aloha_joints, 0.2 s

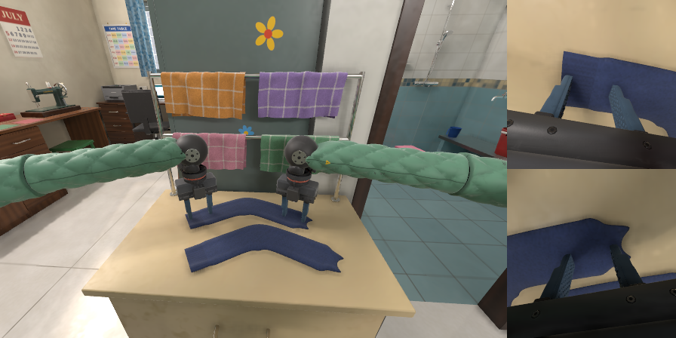R joints 93 38 -89 115 -87 92 -80, 674 -64 822, 0 0 -100, -38 -92 0, 50. L joints 92 56 -87 121 93 -93 98, 655 231 823, 0 0 -100, 53 -85 0, 52. Torso joints 442. Base. Head 6 26. Camera 153 11 1232, 89 9 -44, 10 -99 0
[1.612, 0.970, -1.525, 2.112, 1.624, -1.626, 1.705, 0.47, 1.628, 0.659, -1.549, 2.009, -1.513, 1.599, -1.400, 0.45, 0.442, 0.000, 0.000, 0.000, 0.101, 0.450]

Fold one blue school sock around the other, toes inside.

[1.610, 0.970, -1.526, 2.112, 1.622, -1.625, 1.705, 0.47, 1.627, 0.659, -1.549, 2.010, -1.515, 1.598, -1.400, 0.45, 0.442, 0.000, 0.000, 0.000, 0.101, 0.450]
